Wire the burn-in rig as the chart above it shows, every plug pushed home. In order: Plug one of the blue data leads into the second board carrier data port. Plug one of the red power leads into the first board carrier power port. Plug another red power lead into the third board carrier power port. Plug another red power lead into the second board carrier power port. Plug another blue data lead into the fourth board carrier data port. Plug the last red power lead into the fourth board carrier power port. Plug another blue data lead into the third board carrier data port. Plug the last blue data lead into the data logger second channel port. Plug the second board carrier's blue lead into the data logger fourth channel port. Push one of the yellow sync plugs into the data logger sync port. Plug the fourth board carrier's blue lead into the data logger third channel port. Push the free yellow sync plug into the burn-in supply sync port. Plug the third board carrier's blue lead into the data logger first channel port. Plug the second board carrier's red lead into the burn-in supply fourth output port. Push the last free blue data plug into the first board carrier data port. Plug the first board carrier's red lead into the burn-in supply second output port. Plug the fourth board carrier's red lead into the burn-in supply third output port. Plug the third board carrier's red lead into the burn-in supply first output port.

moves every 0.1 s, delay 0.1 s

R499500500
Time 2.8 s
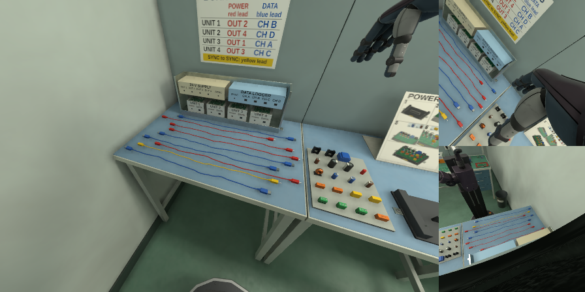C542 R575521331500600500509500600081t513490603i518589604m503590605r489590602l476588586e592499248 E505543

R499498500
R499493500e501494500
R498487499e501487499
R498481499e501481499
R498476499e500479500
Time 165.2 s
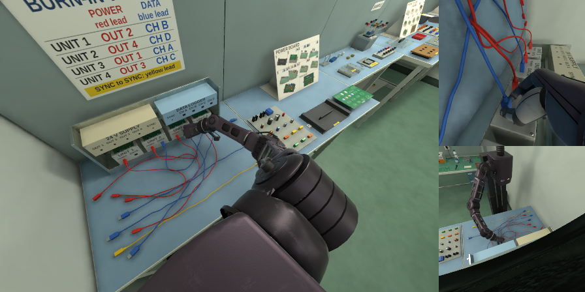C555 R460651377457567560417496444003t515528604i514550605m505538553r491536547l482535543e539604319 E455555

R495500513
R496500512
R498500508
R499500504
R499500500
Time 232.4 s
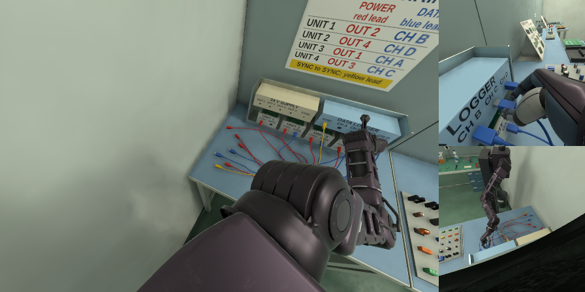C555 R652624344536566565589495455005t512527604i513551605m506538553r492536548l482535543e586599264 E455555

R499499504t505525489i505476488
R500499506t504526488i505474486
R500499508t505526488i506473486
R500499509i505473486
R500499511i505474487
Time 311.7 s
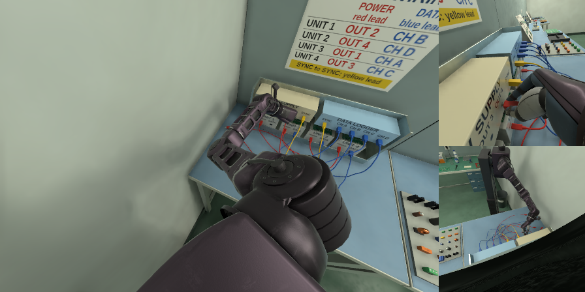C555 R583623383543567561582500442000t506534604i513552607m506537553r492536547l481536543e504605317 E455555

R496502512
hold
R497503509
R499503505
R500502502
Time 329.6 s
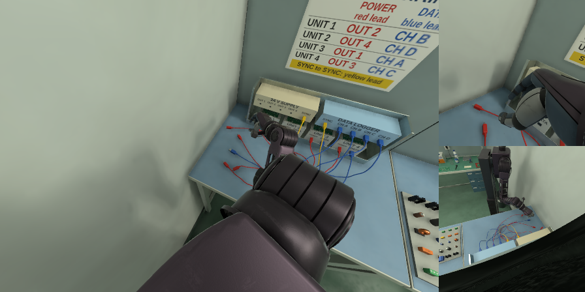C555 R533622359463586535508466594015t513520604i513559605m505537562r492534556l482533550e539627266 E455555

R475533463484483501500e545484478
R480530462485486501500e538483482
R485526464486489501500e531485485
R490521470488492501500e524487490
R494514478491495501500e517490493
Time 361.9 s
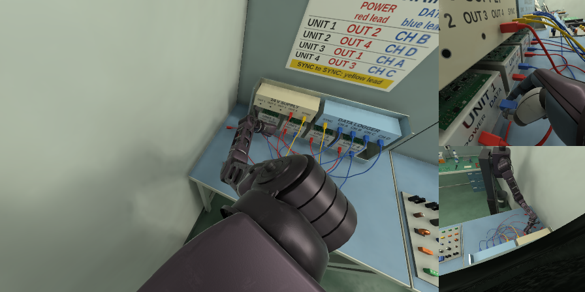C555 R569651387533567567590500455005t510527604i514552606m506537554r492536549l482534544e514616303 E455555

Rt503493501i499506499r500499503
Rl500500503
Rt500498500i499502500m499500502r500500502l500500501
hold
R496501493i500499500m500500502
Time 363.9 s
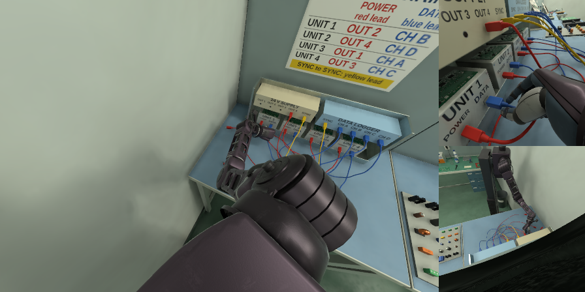C555 R567652381533567567589500455000t513529604i514548605m505536562r492534556l482533550e511619298 E455555

Rt500504500i501495500
R499499500t500501500i500498500
R500499501t500507498i501492497m500500499r500500499
R501499502t501513496i502486495m500500497r500500497l500500498
Rt502517494i503483493l501500498
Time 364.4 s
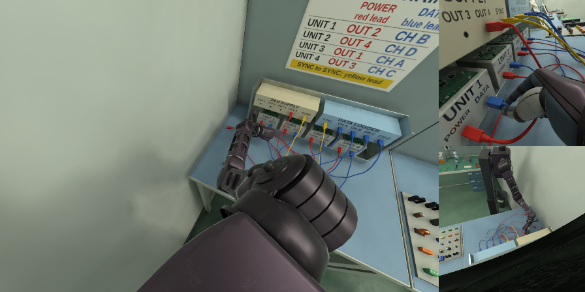C555 R567652382533567567589500455000t512531605i514546606m505536561r492534555l482533549e511619298 E455555

Rt502518493i503482492m500500497
R500499501m500500497r500500498l501500498
Rr500500498
Ri502481491m500500497r500500498l500500498
R500499504t502518493i502480491r500500498l500500498
R501499507
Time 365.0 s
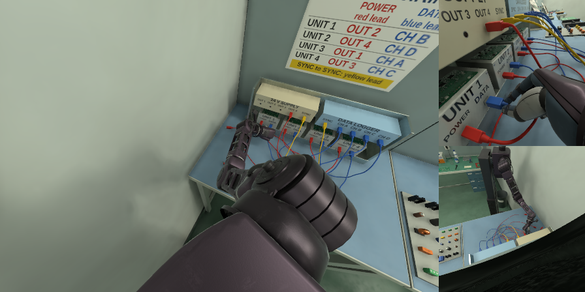C555 R567652382533567567589500455000t512532604i514546606m505536556r492533551l483533546e512618299 E455555

R501499508m500500498r500500498l500500498
R502499509
hold
Rm500501498r500501498l500501499
hold
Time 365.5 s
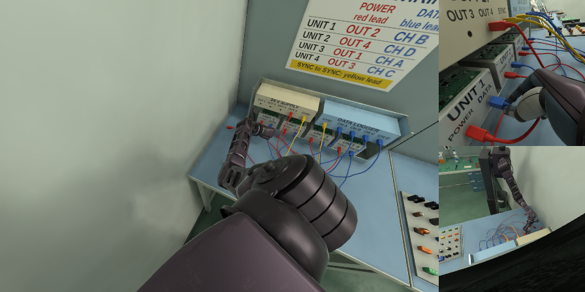C555 R567652384533567566589500455000t510533604i513546606m505537554r492534548l482533544e512618301 E455555

hold
R503499509
R504498511r499501499l500501500
R504498512
R504499512
R503498511
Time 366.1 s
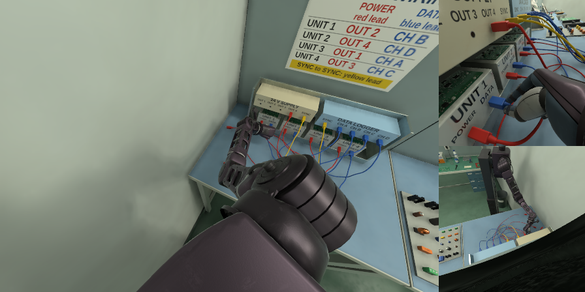C555 R568652385533567566589500455000t509534604i513547606m505537553r491535547l482534543e513617303 E455555

hold
R502498508
R501498504
R500499501
R499499498
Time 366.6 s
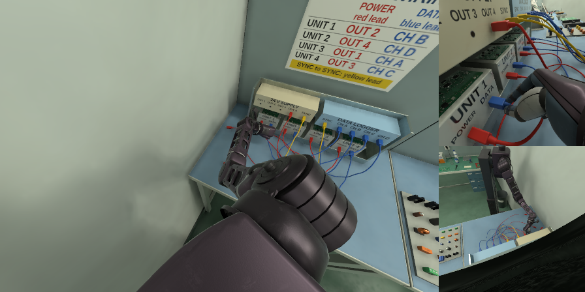C555 R568652384533567566589500455000t509533604i513547606m505537553r491535547l482535543e513618301 E455555

hold
hold
hold
Rt503515494i503482492m500500501r500501500
R499497498t502504498i501494497m500499503r500500503l501499503
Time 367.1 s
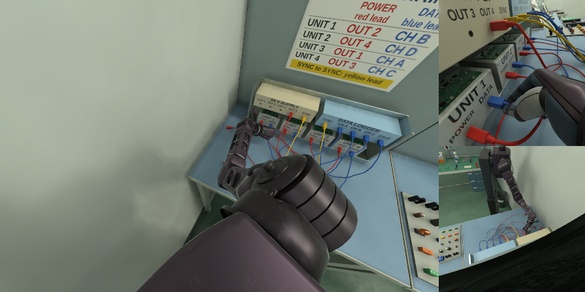C555 R567652383533567567589500455000t511533604i513546606m505537553r491535547l482535543e512618300 E455555

R496494493t502491500i500507499m500499505r500499506l501499506
R493491487t501487500i498512499m500498507r500499505l500499505
R488488478499496500500t501487500i498513499m500500503
R486487473498492500500t500492500i499509500m500500502r500500502l500500501e491511468
R487489477498487500500t500497500i499503500m500500502l500500501e503514465
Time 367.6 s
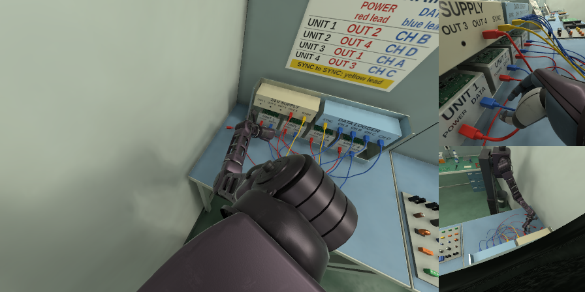C555 R564648376530568567591500459013t513521604i513558605m505536559r491534553l482533548e508620294 E455555

R490494483497484500500m500500502r500500502e515514467
R492497487497483501500m500500502l500500501e522512470
R492498489497482501500t500501500i500499500e527510472
R490498489497481500500m500501501e531508473
R488498488496481500500m500501501e534506473
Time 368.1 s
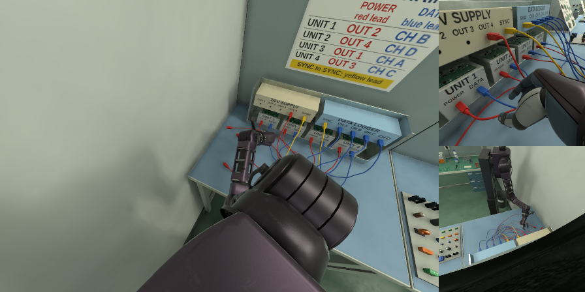C555 R557646368506572569600499492015t513520604i512559605m505536561r492534555l482533550e519627273 E455555

R486498485496482501500e534504473
R483499482497482500500e535501472
R479501478497482500500e533498469
R475503476497482500500e533495469
R472510475497483499500e532493471
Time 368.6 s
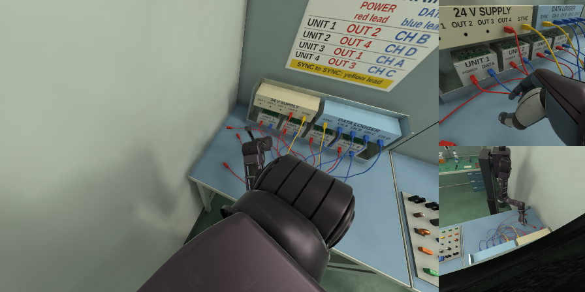C555 R547646358484576563597500525015t513520604i512559605m505537562r492534555l482533550e536627258 E455555

R472516477497484499500e533491477
R479520489498489500500e527493492
R488521502499495500500e518496506
R495513506e508499508
Re503500504
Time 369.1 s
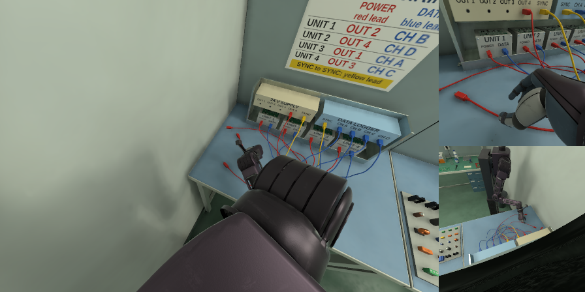C555 R537655353475578557592500540015t513520604i512559605m505537562r492534555l482533550e547625254 E455555

hold
R499499499
R499499500
R497498505e502500507
R495495510500501500500e504500515
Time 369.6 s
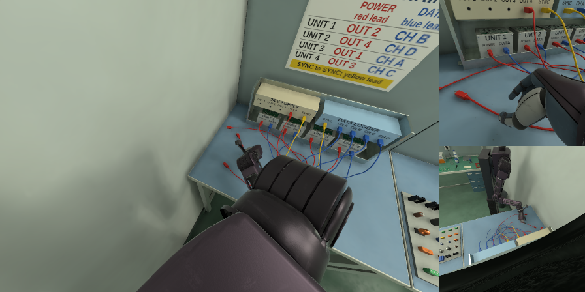C555 R537655354475578557592500540015t513520604i512559605m505537562r492534555l482533550e547625254 E455555

R493492518499502500500e503501525
R490491525499503500500e495503531
R488492530500505500500e485504535
R487496531500506500500e480503534
R490504524500504500500e484501526
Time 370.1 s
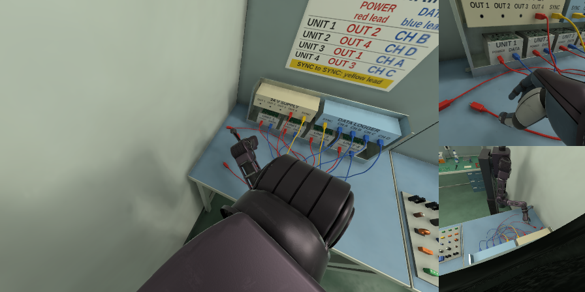C555 R533652366479579558594500534015t513520604i512559605m505537562r492534555l482533550e545626267 E455555

R493511514
R497509505
hold
hold
hold
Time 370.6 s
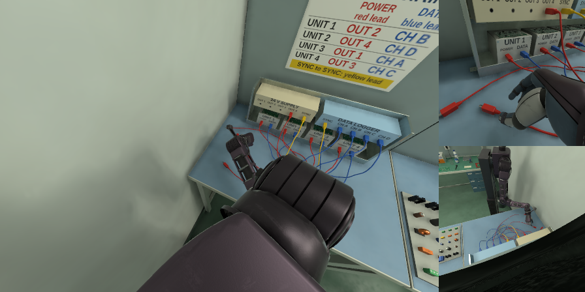C555 R531655371480579558595500532015t513520604i512559605m505537562r492534555l482533550e541626274 E455555

R496507510
R493514520
R493516521
R494515516
R496513509
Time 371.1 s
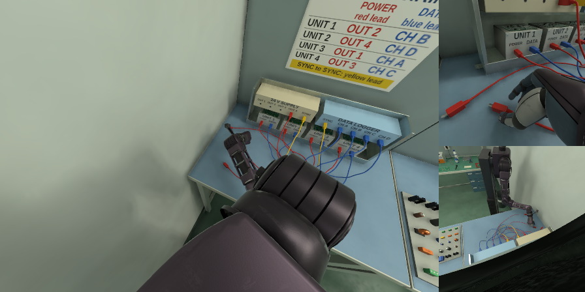C555 R529661379480579558595500532015t513520604i512559605m505537562r492534555l482533550e536626281 E455555

R498509504
R499505501
hold
Rt500501500i500499500
Rt500508499i501492499m500500499r500500499l501500499
R499500499t501514496i502486496m500500497r500500498l501500498
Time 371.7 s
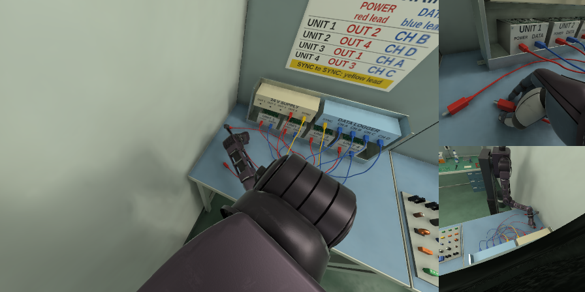C555 R528664381480579559595500532015t513521604i513559605m505537562r492534555l482533550e535625283 E455555

Rt501516496i502484496
Rt501512496m500500497r500500498l501500498
R500496499t500504500i500497500m500500497r500500498l500500498
R500491498t500500501i500500501r500500498
R501483496500501499500m500500497r500500498l500500498e505500499
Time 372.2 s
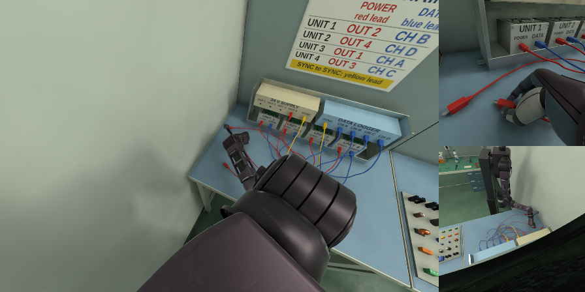C555 R528664380480579558595500532002t513529603i513550604m506537558r492534552l483533547e535625282 E455555

R503477496500504499500t500503499i501496499r500500498e503500501
R507474499500509500500t500505499i501495499l500501498
R509476502499515500500r500501498
R510480503499518500500
R511483505499518500500t500505499i500494498e476496516
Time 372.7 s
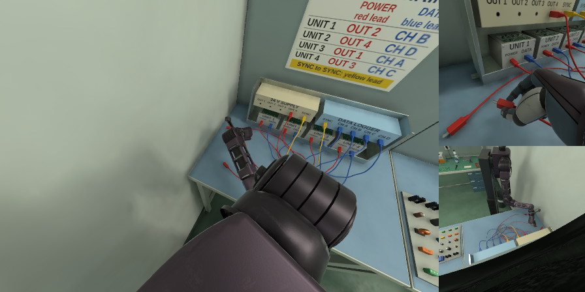C555 R532651380490579560599500517003t513529604i514551605m506537555r492535549l482534544e532625286 E455555

R512483505500518500500t500504499i500495498e463496515
R513482503500519499500t501506499i501494498e454493514
R514479499499519499500t501508498i501493498m500501499r500501499e452489515
R517474497499518499500t501509497i501491497l500501499e455485518
R521468493499517500500t501510497i501490497m500501498e458482519
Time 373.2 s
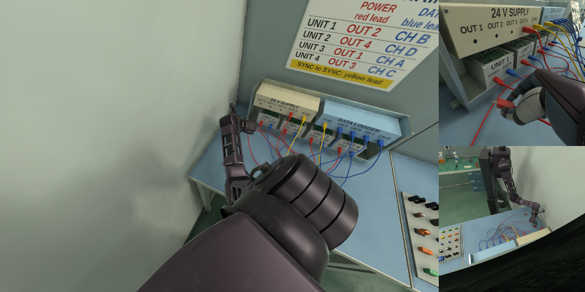C555 R540641381510580559598500483002t513529604i514550605m506537555r492535548l482534544e510620294 E455555

R525462491499517500500t502511496i502488496e463478522
R529459494499516499500t501513495i502487495r500500499l500500499e473474528
R531463501500514499500e483472533
R526479511500509499500i502487495e491473532
R518497518500504499500e497478527
